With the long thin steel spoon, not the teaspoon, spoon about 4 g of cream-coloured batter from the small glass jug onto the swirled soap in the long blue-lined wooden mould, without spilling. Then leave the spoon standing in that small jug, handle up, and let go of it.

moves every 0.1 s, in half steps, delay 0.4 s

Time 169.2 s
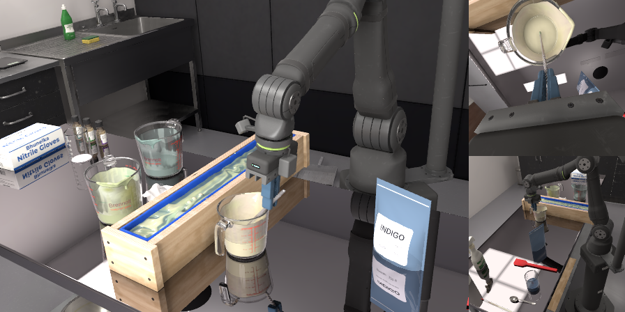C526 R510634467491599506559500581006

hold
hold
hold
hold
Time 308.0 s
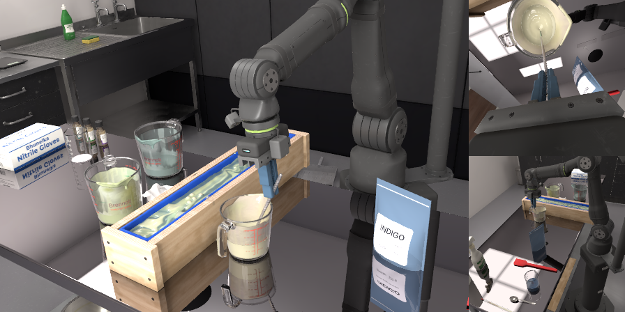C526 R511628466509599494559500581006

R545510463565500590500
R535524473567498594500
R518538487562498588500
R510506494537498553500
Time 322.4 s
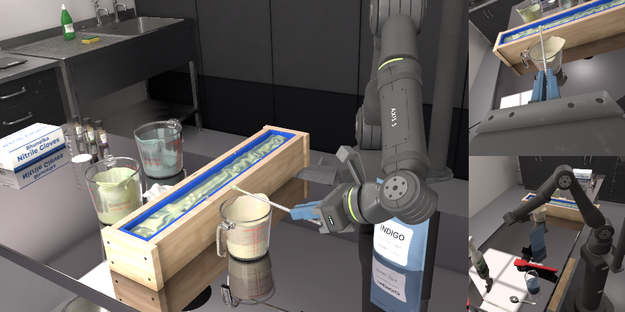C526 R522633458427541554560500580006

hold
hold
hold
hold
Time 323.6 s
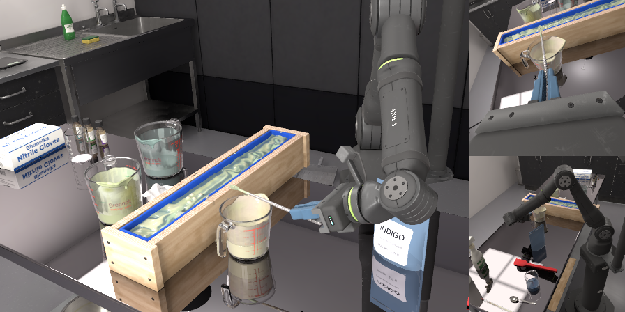C526 R522633458427542554560500580006

R488452510461500449500
R479458517461500447500
R473470519461500447500
R467490523459500447500
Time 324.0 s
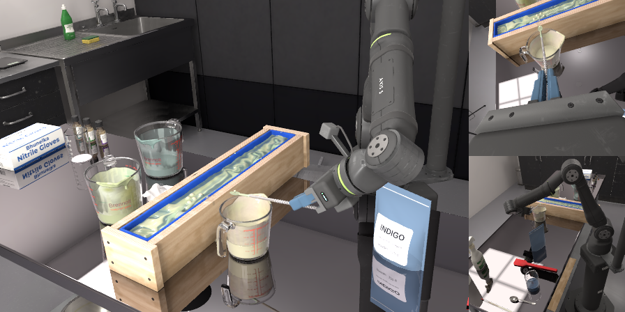C526 R522626458439565545560500580006

R469508523461500449500
R471530521469500457500
R478546515477500467500
R486550510485500480500
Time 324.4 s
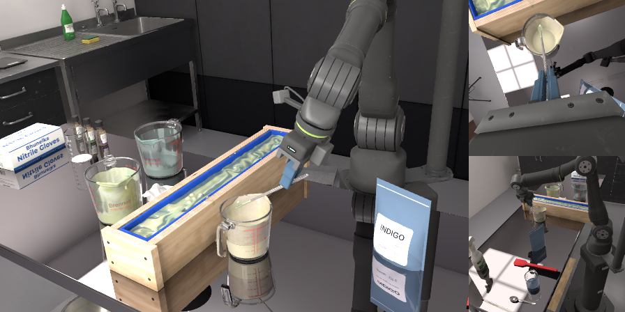C526 R518618461472593522559499580006

R494540506492500490500
R498522502
R502512500504500504500
R514518488525500533500
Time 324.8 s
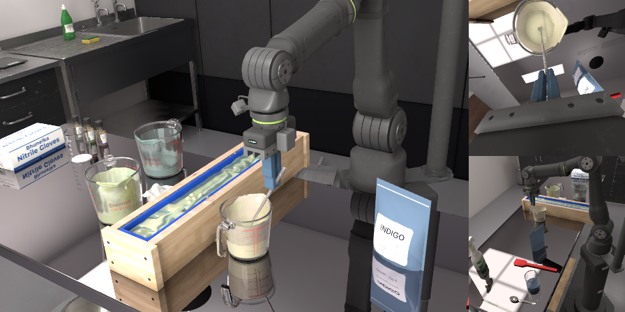C526 R512623466503600499559499581006

R525526477550500565500
R539518465562500584500
R545510463565500590500
R533524475565498592500
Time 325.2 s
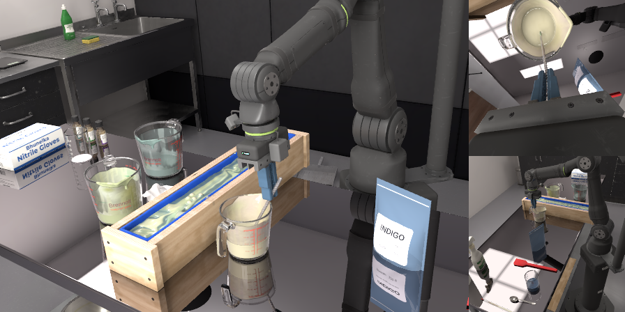C526 R511629466506600496559499581006

R516538488560498586500
R510508494536498555500
R512472492
R508468496
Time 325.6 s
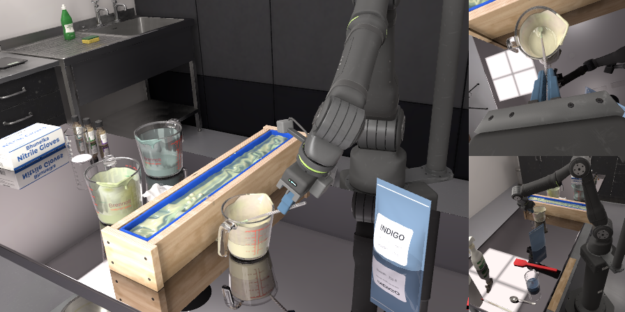C526 R518633461454581536560498580006

hold
hold
hold
hold
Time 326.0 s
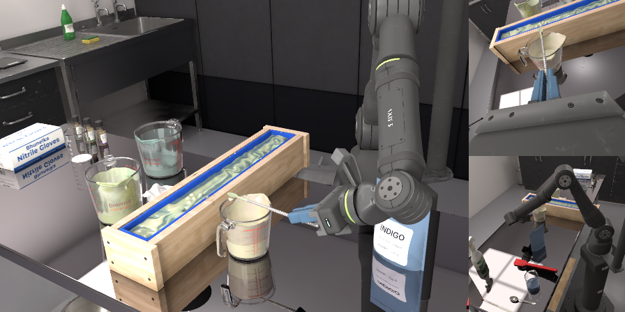C526 R521634459428544553559500581006

hold
hold
hold
hold
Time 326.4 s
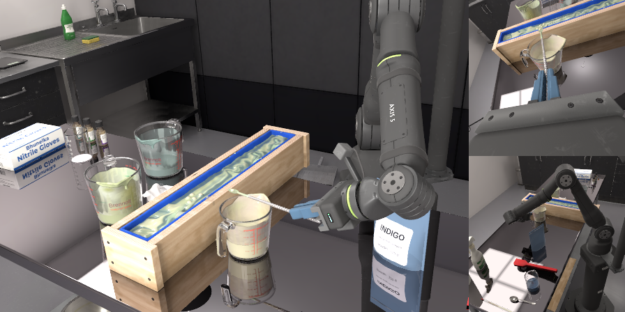C526 R522633458428544553559500581006

hold
hold
hold
hold
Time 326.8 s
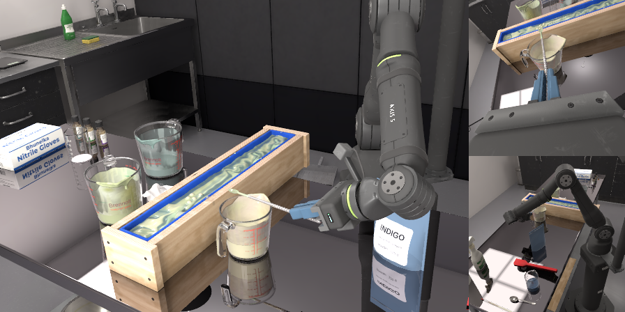C526 R522633458428544553559500581006

hold
hold
hold
hold
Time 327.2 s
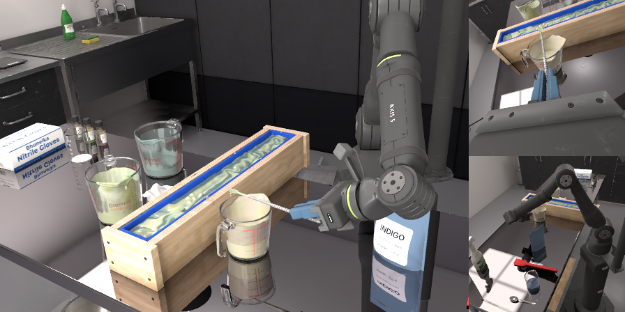C526 R522633458428544553559500581006

hold
hold
hold
hold
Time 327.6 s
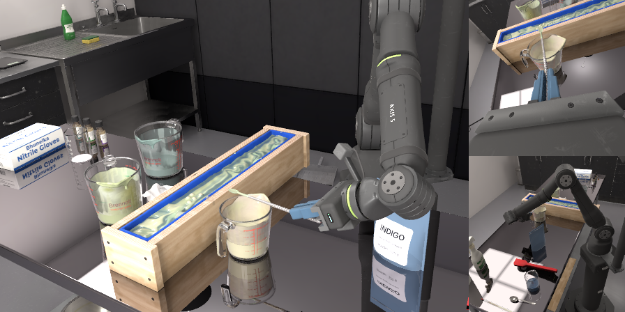C526 R522633458428544553559500581006

hold
hold
hold
hold
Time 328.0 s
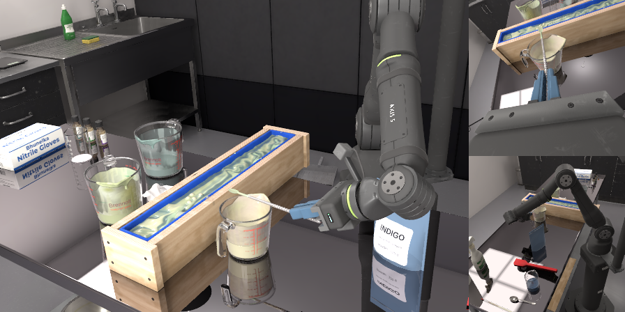C526 R522633458428544553559500581006

R500490500494500492500
R500480500487500482500
R500464500477500469500
R496456502471500459500
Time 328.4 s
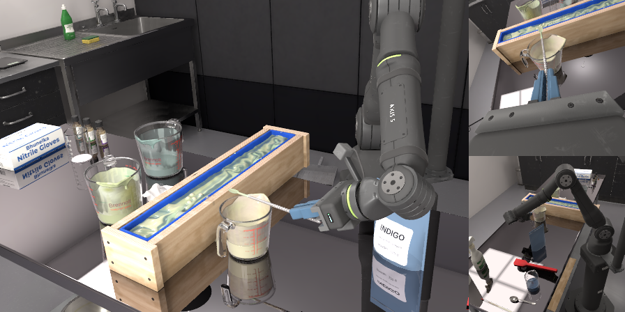C526 R522633458428544553559500581006

R490448508465500453500
R484450512463500449500
R479460517461500447500
R473474517461502449500
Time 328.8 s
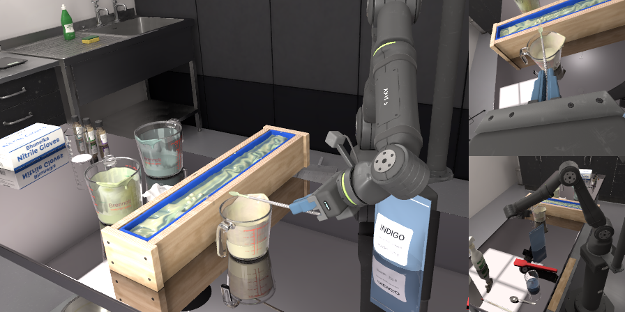C526 R522629458434558549559500581006

R469492521461502451500
R469510523463500451500
R473532519471500461500
R480548513479500471500
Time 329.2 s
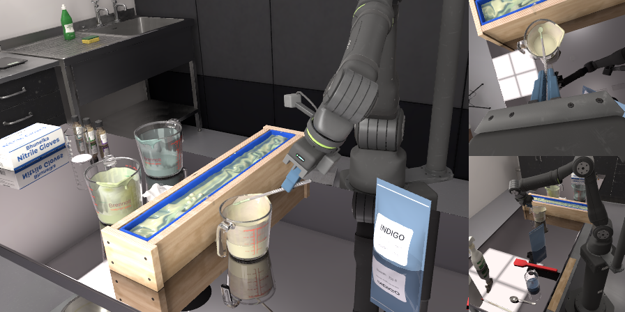C526 R519619461462588528559499581006

R490548508489500482500
R494538506494500490500
R498522502
R502510500504500506500
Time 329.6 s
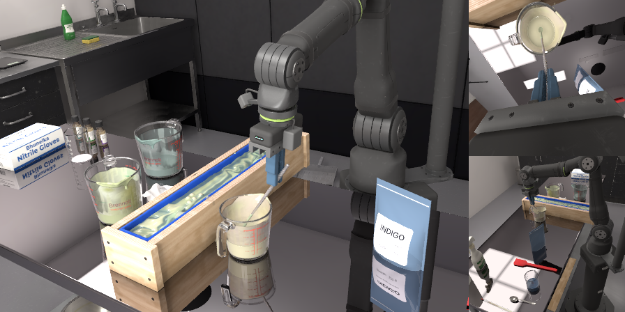C526 R512621465496600504559500580006

R512518490525500533500
R527522477548500563500
R543508463562498584500
R549496459565498590500
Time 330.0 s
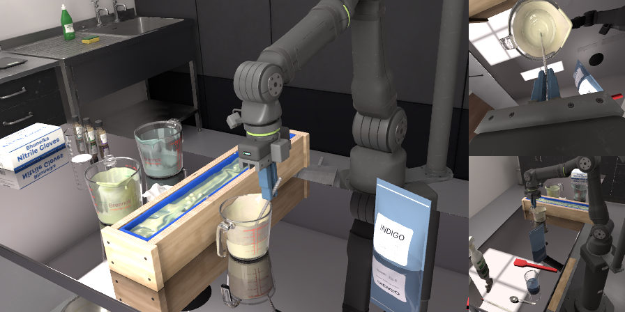C526 R511628466504600498559499581006

R535516471565500594500
R514536490562500588500
R508516496538498555500
R510480496
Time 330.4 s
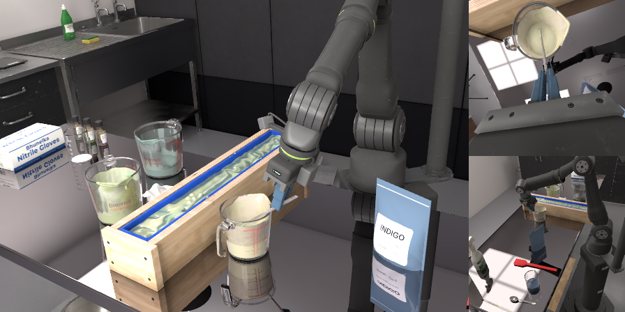C526 R516632462466590527559498580006

R506476498
R504492498
hold
hold
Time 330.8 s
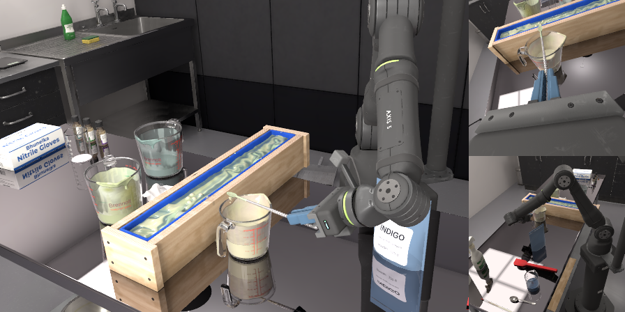C526 R521636459427542554560499580006

hold
hold
hold
hold
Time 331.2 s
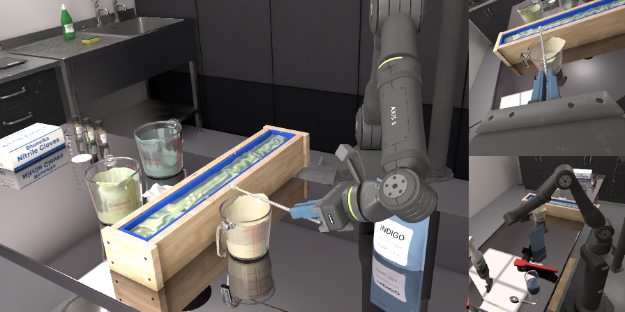C526 R522633458427541554559500580006

hold
hold
hold
hold
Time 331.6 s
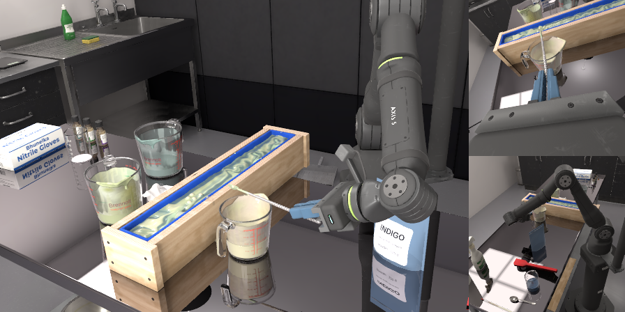C526 R522633458427541554559500580006

hold
hold
hold
hold
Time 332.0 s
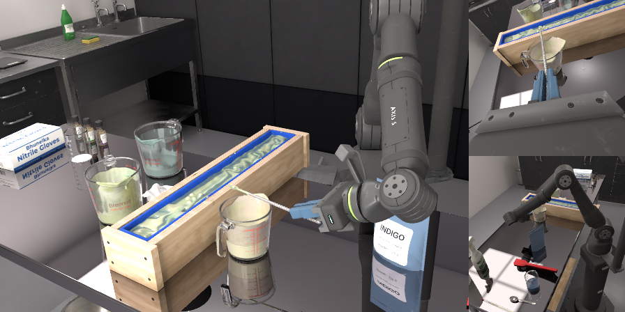C526 R522633458427541554559500580006

hold
hold
R498500500498500498500
R498498500496500496500
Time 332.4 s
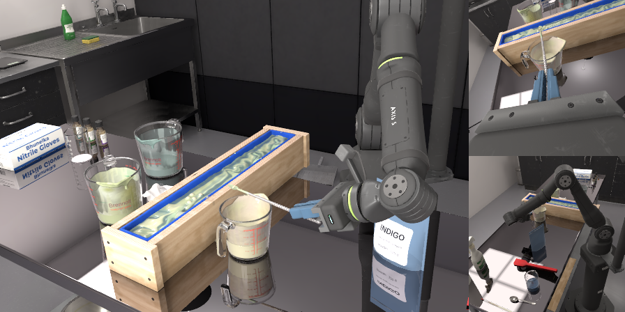C526 R522633458427541554559500580006

R500498500
hold
hold
hold
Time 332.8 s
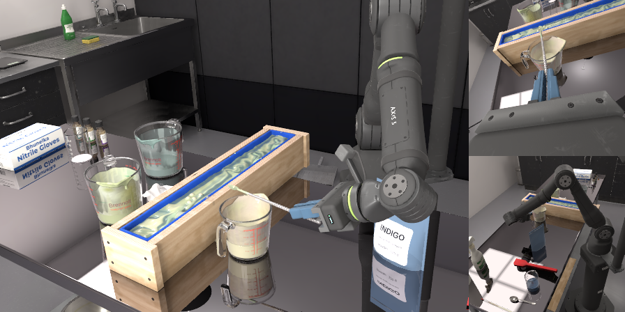C526 R522633458427542554559500580006

hold
hold
hold
hold
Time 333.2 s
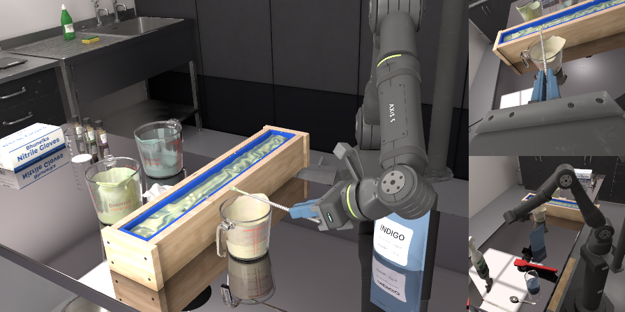C526 R522632458428544553559500580006

hold
hold
hold
R500492498494500492500
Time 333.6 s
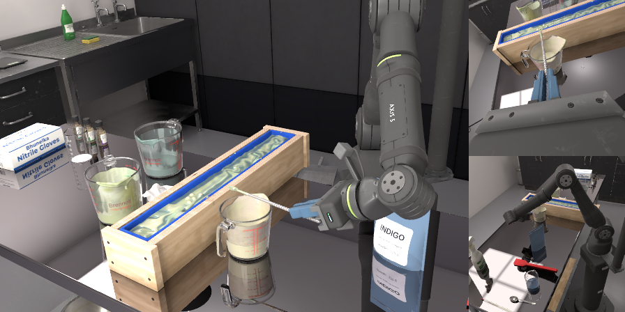C526 R522632458428544553559500580006

R502480498487500482500
R500466500477500469500
R498458502471500459500
R492452506465500451500
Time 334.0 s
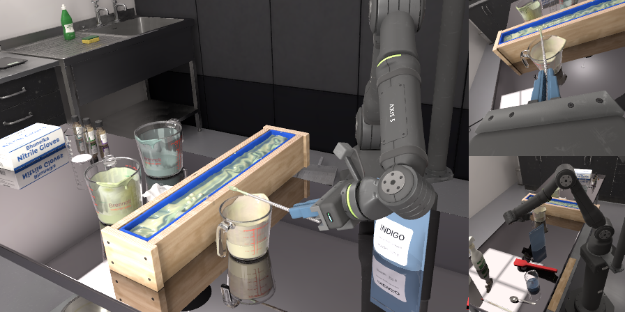C526 R522632458428544553559500580006

R486454510463500449500
R477460517461500449500
R475472519461500449500
R471490521463500449500
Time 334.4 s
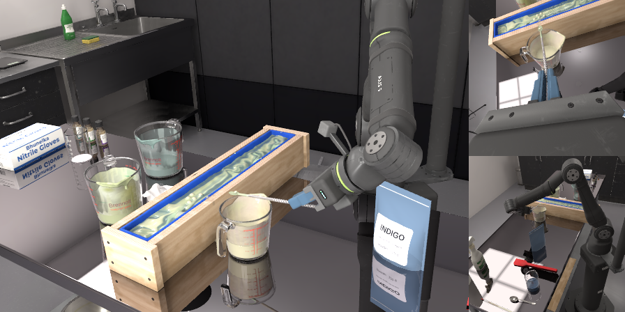C526 R522626458439566545559500580006

R467506523463500451500
R469528521469502459500
R480544515477502469500
R488546510487500482500
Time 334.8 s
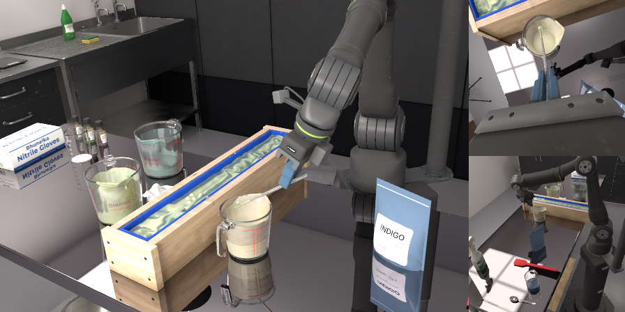C526 R518618461470593522559499581006

R496536504494500492500
R498522500
R500510500504500504500
R512518490523500531500
